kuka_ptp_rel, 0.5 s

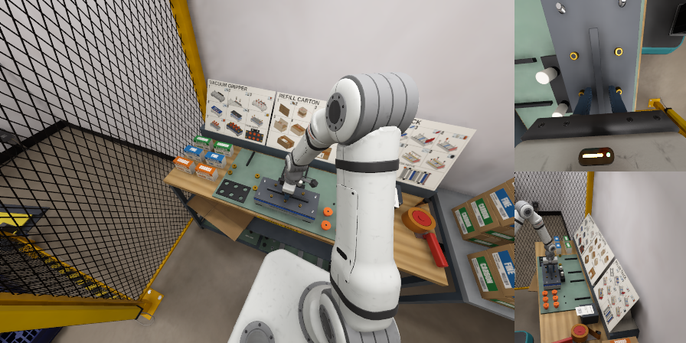R joints -34 35 122 0 23 -62, 424 246 877, 0 0 -100, -100 -10 0, 32. Torso joints 549. Base. Camera -9 184 1573, 55 28 -79, 46 -89 0

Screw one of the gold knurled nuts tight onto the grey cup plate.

PTP_REL {A1 -3.46, A2 -1.97, A3 -7.85, A4 -0.09, A5 9.84, A6 -11.39}
